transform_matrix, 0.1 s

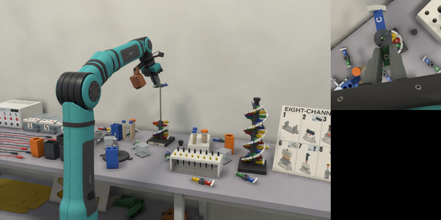R 736 164 331, 46 -6 -89, -12 -99 0, 13. Base. Camera -493 -777 590, 78 57 -25, 58 -81 -1
matrix: 0.881 -0.125 0.456 0.736 -0.110 -0.992 -0.059 0.164 0.460 0.002 -0.888 0.331; gripper: 0.013
base: 0.000 0.000 0.000

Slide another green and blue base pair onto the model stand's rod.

matrix: 0.881 -0.125 0.457 0.736 -0.110 -0.992 -0.059 0.166 0.461 0.002 -0.887 0.328; gripper: 0.000
